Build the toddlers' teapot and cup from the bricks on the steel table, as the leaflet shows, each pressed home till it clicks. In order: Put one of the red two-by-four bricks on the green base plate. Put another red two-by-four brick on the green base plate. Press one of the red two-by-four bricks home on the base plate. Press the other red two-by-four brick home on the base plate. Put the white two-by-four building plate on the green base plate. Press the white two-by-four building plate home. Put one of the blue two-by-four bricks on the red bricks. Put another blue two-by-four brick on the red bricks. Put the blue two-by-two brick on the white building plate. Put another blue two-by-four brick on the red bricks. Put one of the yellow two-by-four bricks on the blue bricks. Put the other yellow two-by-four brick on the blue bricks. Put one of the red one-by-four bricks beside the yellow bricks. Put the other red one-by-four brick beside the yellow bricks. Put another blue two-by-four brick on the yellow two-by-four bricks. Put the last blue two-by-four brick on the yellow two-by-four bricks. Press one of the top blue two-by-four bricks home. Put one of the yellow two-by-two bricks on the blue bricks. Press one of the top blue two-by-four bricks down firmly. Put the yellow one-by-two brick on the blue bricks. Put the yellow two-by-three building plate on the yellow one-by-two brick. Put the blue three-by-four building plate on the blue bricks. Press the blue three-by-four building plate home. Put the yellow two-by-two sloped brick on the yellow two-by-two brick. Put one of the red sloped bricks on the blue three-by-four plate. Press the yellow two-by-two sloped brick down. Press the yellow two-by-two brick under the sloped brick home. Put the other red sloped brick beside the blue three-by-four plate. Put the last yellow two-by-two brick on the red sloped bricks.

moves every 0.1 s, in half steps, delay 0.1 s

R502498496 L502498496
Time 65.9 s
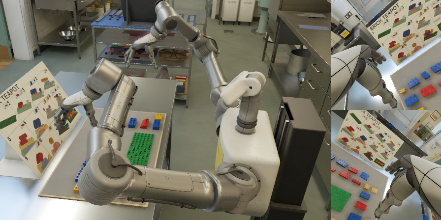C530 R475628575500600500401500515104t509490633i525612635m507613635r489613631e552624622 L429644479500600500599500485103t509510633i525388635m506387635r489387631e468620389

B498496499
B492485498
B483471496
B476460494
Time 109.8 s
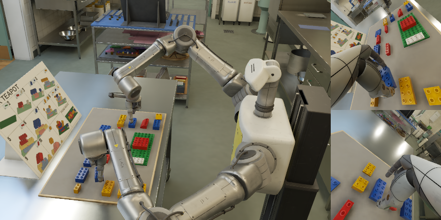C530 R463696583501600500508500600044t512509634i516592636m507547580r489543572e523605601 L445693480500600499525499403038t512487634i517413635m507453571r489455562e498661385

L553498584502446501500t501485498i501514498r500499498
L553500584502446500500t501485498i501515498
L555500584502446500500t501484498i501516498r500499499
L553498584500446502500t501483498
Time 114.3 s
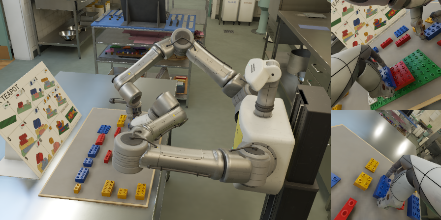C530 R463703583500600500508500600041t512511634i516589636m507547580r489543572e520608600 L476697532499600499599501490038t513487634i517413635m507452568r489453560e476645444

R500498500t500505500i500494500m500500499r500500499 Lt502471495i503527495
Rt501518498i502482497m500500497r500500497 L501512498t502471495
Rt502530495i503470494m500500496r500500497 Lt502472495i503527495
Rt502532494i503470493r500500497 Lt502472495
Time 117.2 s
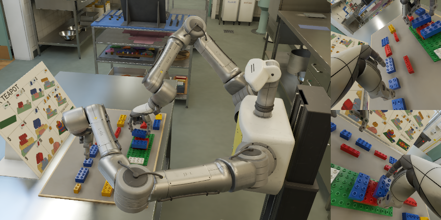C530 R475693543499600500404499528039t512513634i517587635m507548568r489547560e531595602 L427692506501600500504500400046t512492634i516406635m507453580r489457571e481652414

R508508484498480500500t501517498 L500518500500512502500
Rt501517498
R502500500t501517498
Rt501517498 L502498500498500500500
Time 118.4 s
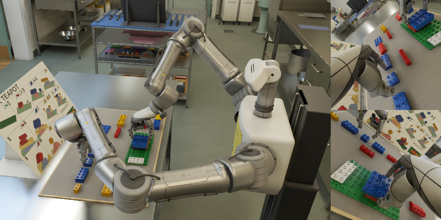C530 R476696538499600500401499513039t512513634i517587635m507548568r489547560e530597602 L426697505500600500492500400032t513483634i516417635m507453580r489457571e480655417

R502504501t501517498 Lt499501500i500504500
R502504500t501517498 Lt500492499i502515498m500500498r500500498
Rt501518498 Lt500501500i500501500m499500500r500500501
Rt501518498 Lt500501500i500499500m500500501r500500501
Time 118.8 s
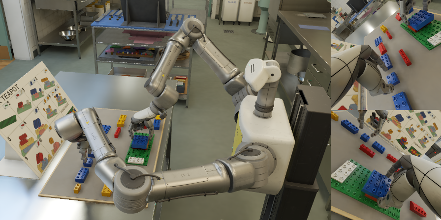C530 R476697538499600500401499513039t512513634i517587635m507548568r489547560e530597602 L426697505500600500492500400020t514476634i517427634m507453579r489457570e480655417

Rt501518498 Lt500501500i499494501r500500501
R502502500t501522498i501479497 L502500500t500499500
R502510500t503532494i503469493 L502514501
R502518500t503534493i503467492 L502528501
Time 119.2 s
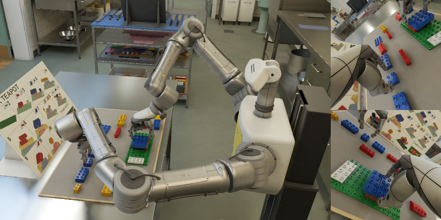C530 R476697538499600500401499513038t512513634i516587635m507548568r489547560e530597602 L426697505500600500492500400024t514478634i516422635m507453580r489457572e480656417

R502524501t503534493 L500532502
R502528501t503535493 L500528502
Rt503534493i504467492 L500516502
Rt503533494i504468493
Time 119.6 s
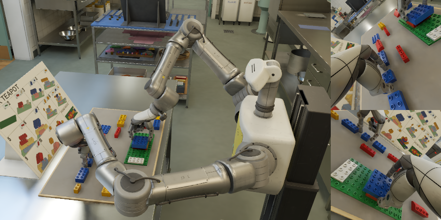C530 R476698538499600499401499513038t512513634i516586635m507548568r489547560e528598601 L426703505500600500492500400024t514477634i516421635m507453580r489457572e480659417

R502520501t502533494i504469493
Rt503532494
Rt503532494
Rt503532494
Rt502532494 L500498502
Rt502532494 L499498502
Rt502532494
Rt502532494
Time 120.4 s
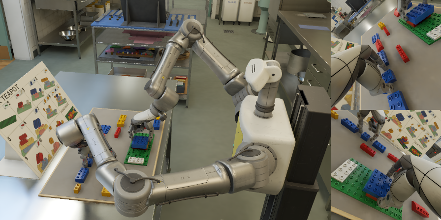C530 R476698538499600500401499513038t512512634i516586635m507548568r489547560e528598601 L426703505500600500492500400024t514477634i516421635m507453580r489457572e480659417

Rt502532494
Rt502532495i503470494
R504512501t501516498i502485498 Lt501497500i500503500
R502504500t500500499i501500500 Lt501496500i500505500
R502500500t500499500i501500500 Lt501496500i500505500
R502498500i499500500 Lt501496500i500505500
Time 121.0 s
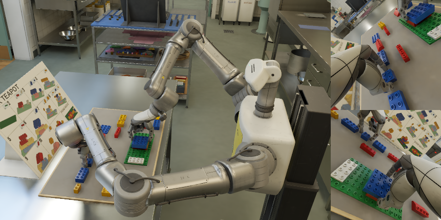C530 R476699538499600500401499513041t512511633i516587635m507548568r489547560e528598601 L425704505500600500492500400019t515474634i516425636m507453580r489457572e480659417

Rt500500501i499500500 L508484500i500505500
R504496499i500501500 L517460502t500500501i500501500
R505482503500508500500t499497500i500505500m500500501 L540448505500502500500t500490498i501511497m500500498r500500498
R506458507500518500500t500496500i501507500m500499506r500498505 L576454507t502478494i503522493m500500496r500500497e510472471
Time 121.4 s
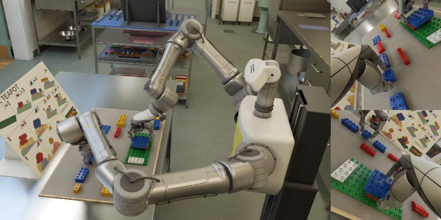C530 R476698538499600500401500514043t512509634i516588635m507548568r489547560e528598601 L427699506500600500492500400016t515473635i516428636m507453580r489457571e480658416

R509450521500534500500t500498500 L605470508500502500500t503474491i504525491r500500497e517476457
R517460539500548500500i500502500m500500507r500499506 L617486510500502500500t502477492i504522492m500500497r500500497
R521478557500556500500t500502500m500500506r500499506e519482495 L620498513t502478493m500500497r500500497
R523490564500560500500m500500505r500499505 L620500513500504498500t501479494i502522493m500500497r500500497
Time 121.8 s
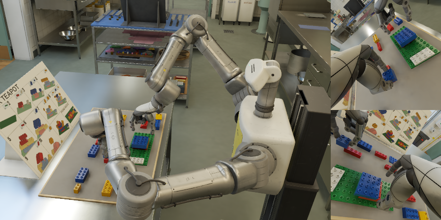C530 R479690544499600499408499540048t511507634i516594635m507547576r489545566e533593601 L448694508499600500491500400013t515471634i518429635m507453576r489456567e484653407

R524498568502560500500t500501500m500500503r500499504 L613502510t502478494m500500497r500499497
R526500568501560498500 L599506510t502479494i502521493m500500497r500499497
R526500568501560498500m500500501 L572514508501502498500t501480495i503520494m500500497r500499497
R526500568501560498500e503500505 L543524506t501482496i503518495m500500497r500499497e501510496
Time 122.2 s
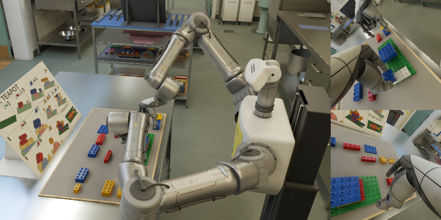C530 R483689557499600499434500575046t512508634i516594635m507547580r489544571e536591602 L470694510499600500489499401014t515471634i516429635m507453572r489456563e487651401

R524502568501560498500e503500505 L519524504t501483496i503516495m500500497
R526502568501562498500 Lt501485496i502515496m500499498r500499498
R526508566501562498500 L504502499t501487496i502513496m500499498r500499499
R525518562501560498500 Lt501487497i502512497
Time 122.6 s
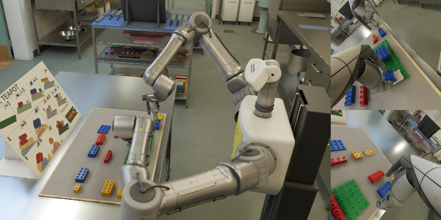C530 R488689571499600499472501596046t512508634i516594635m507547580r489544571e538591605 L473698511500600500489500401014t515472634i516429635m507452568r489454560e487653401

R520530549501554498500 Lt501488497
R511536530502544500500 Lt501485496i502514496
R507532513502528500500 Lt501484496
R503516503502512500500 L502500500t501484496i502515496
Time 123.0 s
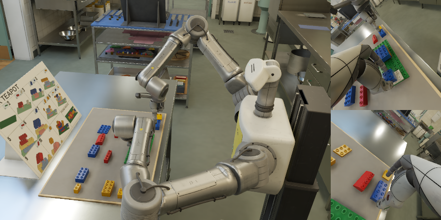C530 R491695580500600500507500600046t512508634i516594635m507547580r489544571e535595608 L474698511500600500489500401015t515472634i517429635m507452567r489454560e487653400

Lt501484496
Lt501484496
Lt501485496
R502498500 Lt501485497
R502500500i500498500 Lt501486497i501514496
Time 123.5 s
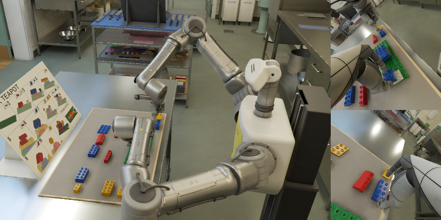C530 R491697580500600500510500600046t512508634i516594635m507547580r489544571e534597607 L474698511500600500488500401015t515471634i517429636m507452567r489454560e487653400

R502514500t500503500i501495500 L500500500500498500500t501486497
R502528501t500507500i501491500m500500497r500500497 L499502502500496498500t501487496i502513496
R502532501t500501500i500501500m500500501r500499500e482514494 L499504502t501487497i502512497
R502528500t500498500m500500501r500500501e484512493 L500504500500498500500t501488497
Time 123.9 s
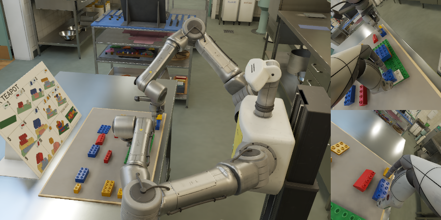C530 R491700580500600500510500600041t512511634i517589635m507547579r489544571e532598607 L473699511501600500490500401015t515472634i516429635m507452567r489454560e487653400

R502514500e489508496 L502504500t501485496i502514496
Re496504499 L504504499t501485496
Lt501485496
Lt501485496
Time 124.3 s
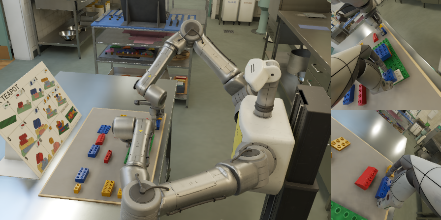C530 R491703580500600500510500600044t512509634i516593635m507547580r489544572e530599606 L473700511501600500491500400015t515472634i517429635m507452567r489454560e487654400

Lt501484496i502515496
Lt501484496
Ri500497500 Lt501480494i502518494
Rt500503500i500494500 L502506500t502474492i504525491
L502510500t502473491i504526490
L502514500t502472491i504527490
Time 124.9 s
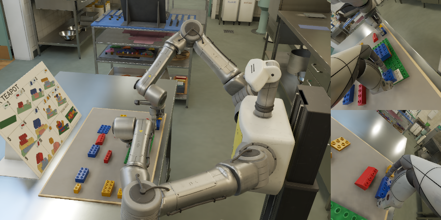C530 R491703580500600500510500600042t512510634i516590635m507547580r489544572e530599606 L473700511500600500491500400014t515471634i516430635m507452567r489454560e487654400

R502500500t500504500i501494500 L502516500t503471490i505527490
Rt501517498i502482498m500500497r500500497 Lt503471490
Rt502529496i503471495 L502510500t502472491
Rt502532494i503469493m500500496r500500497 Lt502473491i504526490
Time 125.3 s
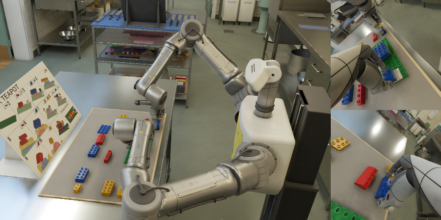C530 R491703580500600500510500600039t512511634i517586635m507547579r489544571e530600606 L473701511500600500491500400014t515471634i517430635m507452567r489454560e487655400

Rt502530495i502470494m500500497r500500497 Lt502473491
R500496500498496500500t502526496i502475495m500500497r500500497 Lt501480494i502520494
R499478496500480500500t501523497i501477496m500500497r500500497 L502504500t500493499i500507499
R500458490500462500500t501521498i501479497m500500497r500500497 L502498500t500501500i500499500
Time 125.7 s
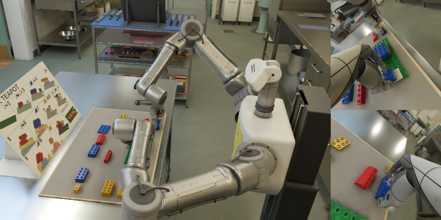C530 R491703580500600500509500600038t512512634i517586635m507547575r489544566e530599606 L473701511500600500491500400014t515471634i518430635m507452567r489454560e487655400

R495454477500450500500t501520498i501480497m500500497r500501497
R490460465500446500500t501519498i502481497m500500497r500501497
R484472459500444500500t501518498i502482498m500500497e512482491 L500498500t500501500i501500500
R483482453500444500500t501517498i502483498m500501497r500501498 L500492500500496500500t499502500i500498500
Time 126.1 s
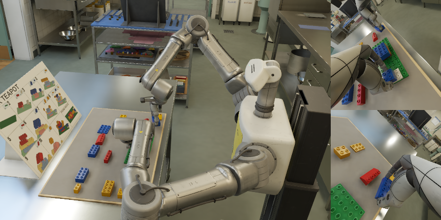C530 R490695576500600500476500597038t512512634i516586635m507547571r489545563e536595607 L473701511501600500491500400017t515473634i517427636m507452567r489454560e487655400

R482492449500444500500t501516498 L499470494500480500500t499505500i500494500m500501504r500501503
R482496449499444502500t501516499i502484498r499501499 L495448487500462500500t499504500i499494500m500501506r500502506
R482496449499444502500t501516499r499501499 L486446468500450502500t500502500i499497500m500500506r500503507
R482498449499444502500t500516499e496502501 L476456452500444502500m499500507r500501506
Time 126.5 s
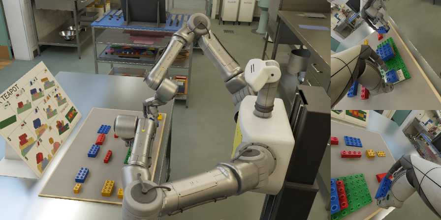C530 R485693565501600500439500579039t512512634i516586635m507548568r489546561e537593606 L472695509501600500505500400023t514477634i517422636m507453571r489455563e488651398

R480498449498446500500t501517498i501483497e494504501 L469474439500442500500m499500506r500500505
R480500449498446500500t501519498i501482497e495508505 L467486436500442500500m500500505
R480500449498444500500t501519498 L468494435498444500500m500500502r500500502
R480500451499446502500t501519498 L468498434498442500500m500500501
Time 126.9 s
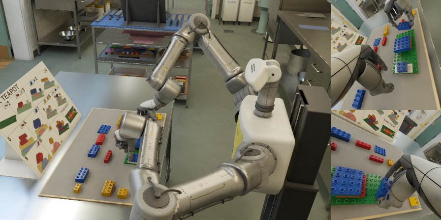C530 R481693554501600501413500549039t512511634i517586635m507548568r488546560e536593605 L466689498500600501545500411024t514477634i517421636m507453579r489456570e496646388

R485506460497454503500t501518498 L466500434498442500500
R489512472496462501500t501518498 L466500434498442500500
R495512487498478500500t501518498 L468500434498442500500
Rt501518498i501483498 L468502435498442500500e517494484
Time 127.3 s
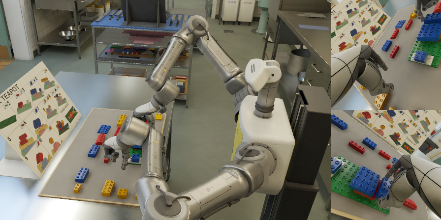C530 R478694546500600500401500517039t512511634i517586635m507548568r488546560e535596607 L459689483501600500577500437024t514477634i517421636m507453580r489456571e502645381

Rt501518498 L469510437498442500500e510498489
R504498501498500500500t501518498 L473522445498446500500
Rt501518498 L481534463498456500500
Rt501517499 L492536483496468501500
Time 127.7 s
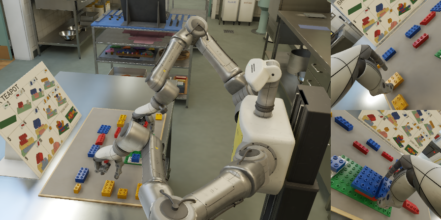C530 R477695545500600500401500513039t512512634i516586635m507548568r488546560e534597608 L452691470501600501596500473024t514477634i517421636m507453580r489456571e506645378

Rt501516499i502483498 L499524496496482501500
Rt501516499
Rt501518498
R502498500t501519498i501483497
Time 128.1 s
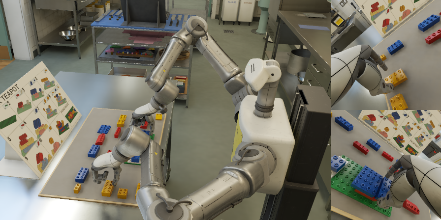C530 R477695545500600500401500513039t512511634i517586636m507548568r488546560e534597608 L451697468500600500599500489024t514477634i517421636m507453580r489456571e504648379

Rt501519498i501482497 L502498501
Rt501519498
Rt501518498i501483497
Rt501518498
Rt501518498 L505498503
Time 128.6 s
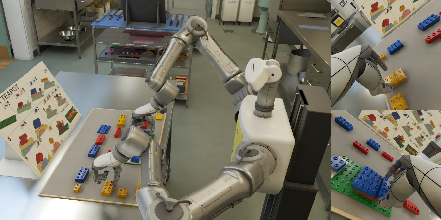C530 R477695545500600500401500513039t512511634i516585635m507548568r488546560e534597608 L451696468500600499599500488024t514477634i517421636m507453580r489456571e504648379

Rt501518498
Rt501518498 L502498501
Rt501518498
R502500500t501518498 L502506500
R501502498t501518498 L502522500502500501500
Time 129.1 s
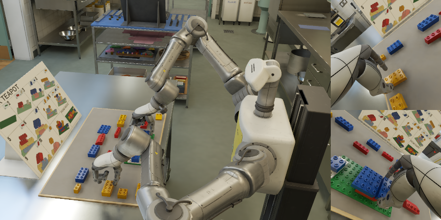C530 R477695545500600500401500513039t512511634i516585635m507548568r488546560e534597608 L451697468500600499599500488024t514477634i517421636m507453580r489456571e503648379

R499504496t501518498 L502532501
Rt501518498i502484498 L502530501
R502502500t501518498 L504520501
R502504501t501518498 L504508501
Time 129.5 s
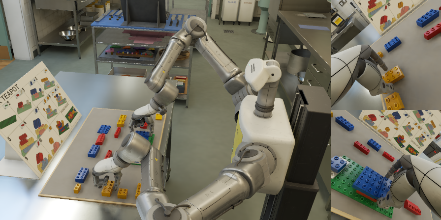C530 R477696544500600500401500513039t512511634i517585635m507548568r488546560e533597607 L451703468500600500599500488024t514477634i517421636m507453580r489456571e504651379

R504504501t501518498i501483498 L502500501
R502502501t501518498
Rt501518498
Rt501517499
Rt501517499i501483498
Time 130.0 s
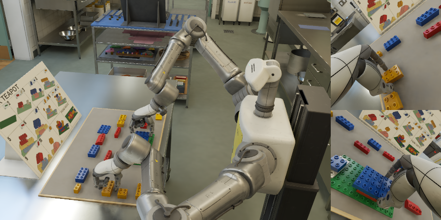C530 R477696544500600500401500513039t512512634i516586635m507548568r488546560e533597607 L451703468500600501599500488024t514477634i517421636m507453580r489456571e504652379

R502504501t501525497i502476496 Lt500497500i499504500
R502508501t502529495i503472494 L502498501t501496500i500505500
R502512501t502530495 Lt501496500i500506500
R502516501t502530495 Lt501496500i500506500
